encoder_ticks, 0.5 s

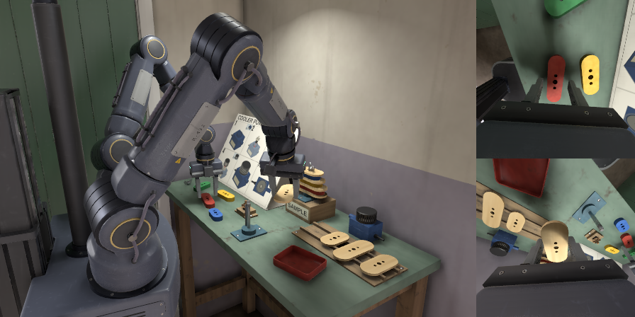R joints -11 35 15 102 -30 38 -7, 488 -16 153, 22 26 -94, -77 64 0, 50. L joints 20 25 -4 120 -33 31 -88, 358 340 36, 0 0 -100, 100 -4 0, 50. Torso joints 486. Base. Camera 68 -819 528, 32 90 -29, 94 -34 -2
1922,2445,2220,3205,1709,2478,1972,50,2274,2335,1998,3410,1674,2401,1043,50,486,0,0,2048

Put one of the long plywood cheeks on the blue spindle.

2013,2495,2400,3215,1733,2563,1585,40,2273,2335,1998,3410,1673,2401,1044,50,486,0,0,2048
